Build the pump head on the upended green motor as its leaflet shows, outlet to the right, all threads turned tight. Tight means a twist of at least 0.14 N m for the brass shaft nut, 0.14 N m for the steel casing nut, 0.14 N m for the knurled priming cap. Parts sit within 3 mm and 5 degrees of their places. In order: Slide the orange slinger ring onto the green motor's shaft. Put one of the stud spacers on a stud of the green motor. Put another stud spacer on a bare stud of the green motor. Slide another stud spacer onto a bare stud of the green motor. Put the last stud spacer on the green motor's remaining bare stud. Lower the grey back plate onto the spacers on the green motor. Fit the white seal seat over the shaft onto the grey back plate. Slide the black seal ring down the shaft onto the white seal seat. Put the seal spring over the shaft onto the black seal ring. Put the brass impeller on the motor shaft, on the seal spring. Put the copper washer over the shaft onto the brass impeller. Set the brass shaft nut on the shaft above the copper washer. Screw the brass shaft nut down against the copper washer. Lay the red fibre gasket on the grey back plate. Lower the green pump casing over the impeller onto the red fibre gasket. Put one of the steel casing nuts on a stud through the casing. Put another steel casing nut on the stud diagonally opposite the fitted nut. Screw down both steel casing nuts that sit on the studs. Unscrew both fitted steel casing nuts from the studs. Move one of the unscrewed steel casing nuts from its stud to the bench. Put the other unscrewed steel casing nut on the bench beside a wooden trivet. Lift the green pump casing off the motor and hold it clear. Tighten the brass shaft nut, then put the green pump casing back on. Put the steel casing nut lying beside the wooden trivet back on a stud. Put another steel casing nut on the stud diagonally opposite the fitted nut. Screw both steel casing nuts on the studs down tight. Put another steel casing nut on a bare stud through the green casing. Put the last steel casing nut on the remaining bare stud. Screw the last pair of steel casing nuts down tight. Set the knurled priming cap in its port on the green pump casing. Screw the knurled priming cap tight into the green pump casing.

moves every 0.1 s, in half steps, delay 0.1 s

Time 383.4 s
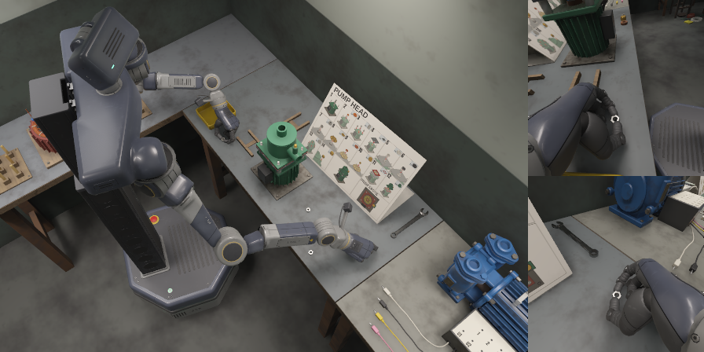C558 R573864408523590538586500449002t518534606i520557608m507545562r490542556l478541551e463803383 L447864520474590464418499558002t518466606i519442608m506456563r490458557l478459552e364809552

R473468519e478508485 L505450498500498500500
R454450533 L517422494500496500500
R434444545 L539412488500492500500
R424446553 L561416482500486500500
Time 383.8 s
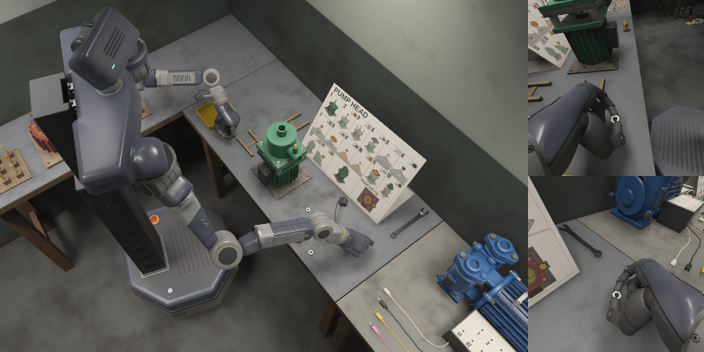C558 R567858412523590538586500449002t518534606i520557608m507545562r490542556l478542551e458805381 L449854519475590464417499556002t518466606i519442608m506455562r490458556l478458551e365808554

R424446555e454528503 L577428475498482499500e569498528
R423446557 L587438473498480499500
R421446556499498502500 L589440471500480500500
R421446556 L589440471501480498500
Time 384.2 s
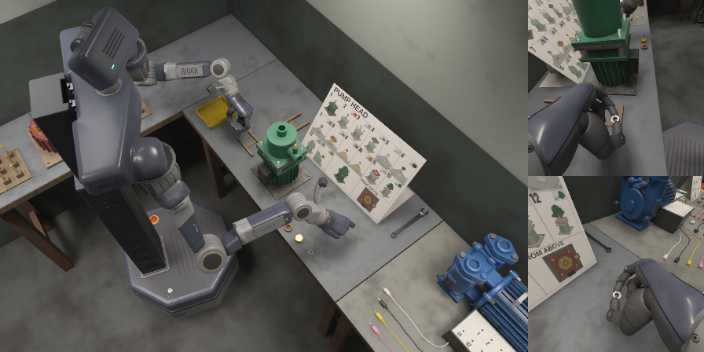C558 R549845426523590538586499449002t518534606i520557608m507545562r490542556l478542551e444813382 L468836514480590461410499545002t518466606i519442608m506455562r490458556l478458551e384807562

R421446556t502508496i501490494r500501499e474516517 L589440471501480498500
R421446556e481512516 L589440471501480498500
R422446555e486512518 L589440473499480497500
R421446556e494510519 L589442473499478497500
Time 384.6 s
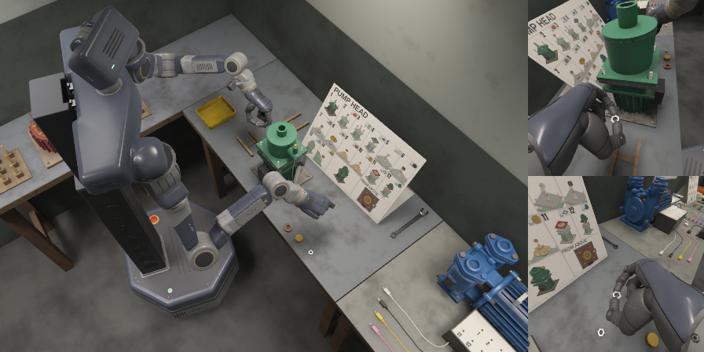C558 R534835436523590538586499449002t518534606i520557608m507545562r490543556l478542551e440816385 L485825508485590459406499533002t518466606i519442608m506455562r490458556l478458551e400802565

R420446558e505506519 L589444473500478500500
R421446556e517502518 L574460476501482498500
R421448556e529498518 L546494486501490498500
R421448556e540494523 L521516496501494498500
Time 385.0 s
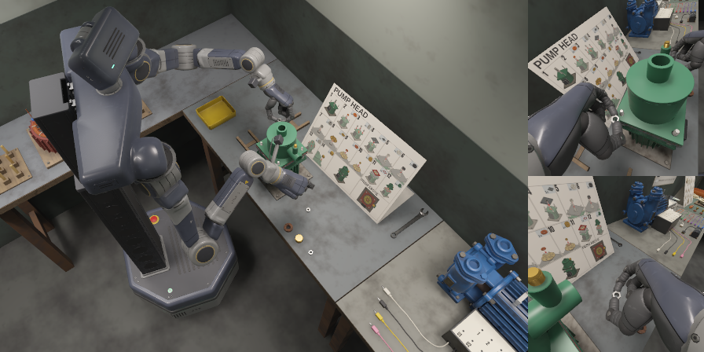C558 R517823448523590538586499449002t519534606i520557608m507545562r490543556l478542551e439818390 L504813502491590457402499519002t518466606i519442608m506455562r490458556l478458551e418793565

R421448556e551490527
R433466548500498500500e543492528
R460498529e508502516 L499500502
R481518514
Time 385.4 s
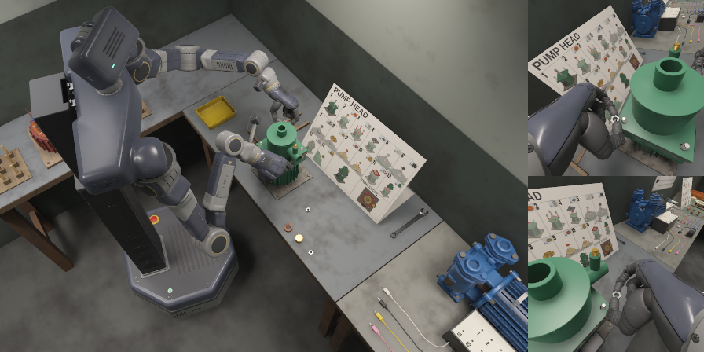C558 R502813459523590538586499449002t519534606i520557608m507545562r490543556l478542551e448817395 L507816501492590457401500517002t518466606i519442608m506455562r490458556l478458551e420793564

hold
hold
hold
hold
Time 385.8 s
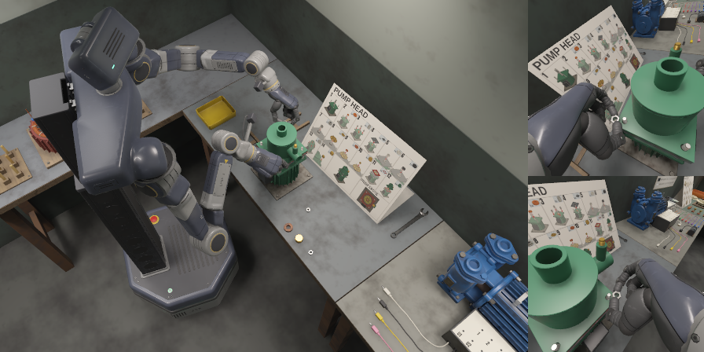C558 R499816461523590538586499450002t519534606i520557608m507545562r490543556l478542551e446818396 L507816502492590457401500517002t518466606i519442608m506455562r490458556l478458551e420793564

hold
R496500498
R497502497
hold
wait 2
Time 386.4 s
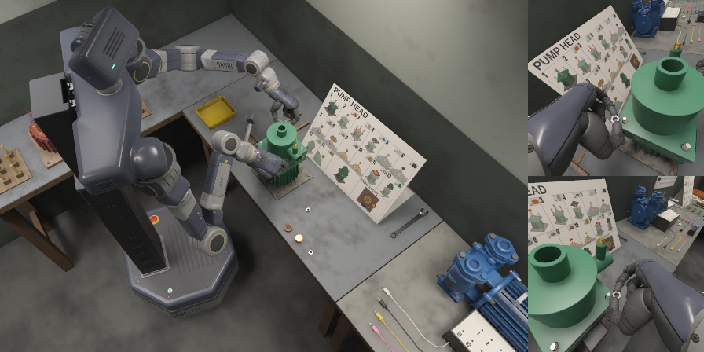C558 R499816461522590538587500450002t519534606i520557608m507545562r490543556l478542551e445818396 L507816502492590457401500517002t518466606i519442608m506455562r490458556l478458551e420793564

R507498509496500498500 L496498483500500496500
R515498517493500497500 L495498470501500492500
R512500513 L495500476503500493500
R502502505 L497502490
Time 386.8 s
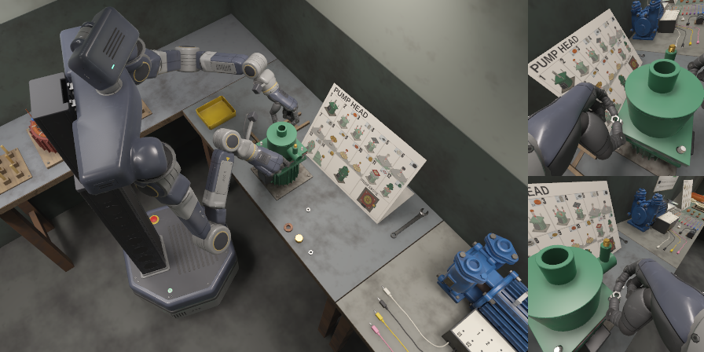C558 R501816463523591535587497450002t519534606i520557608m507545562r490543556l478542551e449817397 L507816499495590457401503517002t518466606i519442608m506455562r490458556l478458551e419795563

R497506501 L496506498
R498510499 L498512499
R498512499 L498514499
R498512499 L498512499
